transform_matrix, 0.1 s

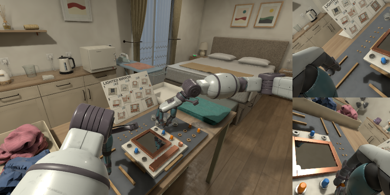R 693 -129 90, 4 5 -100, 65 76 6, 2, tips 22 47 153, 35 68 155, 8 71 155. L 648 278 172, 0 0 -100, -94 34 0, 119, tips 21 12 152, 30 -128 154, 6 -128 154. Base. Camera 259 440 599, 65 -62 -44, -68 -73 2
right matrix: -0.757 0.652 0.035 0.693 0.653 0.756 0.048 -0.129 0.005 0.060 -0.998 0.090; gripper: 0.002; thumb: 0.022 0.047 0.153; index: 0.035 0.068 0.155; middle: 0.008 0.071 0.155
left matrix: -0.336 -0.942 0.002 0.648 -0.942 0.336 0.004 0.278 -0.005 0.000 -1.000 0.172; gripper: 0.119; thumb: 0.021 0.012 0.152; index: 0.030 -0.128 0.154; middle: 0.006 -0.128 0.154
base: 0.000 0.000 0.000

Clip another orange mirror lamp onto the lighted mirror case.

right matrix: -0.756 0.653 0.044 0.727 0.654 0.755 0.048 -0.103 -0.001 0.065 -0.998 0.089; gripper: 0.000; thumb: 0.024 0.067 0.146; index: 0.032 0.059 0.151; middle: 0.008 0.061 0.150
left matrix: -0.336 -0.942 0.002 0.648 -0.942 0.336 0.002 0.278 -0.003 -0.001 -1.000 0.171; thumb: 0.022 0.012 0.152
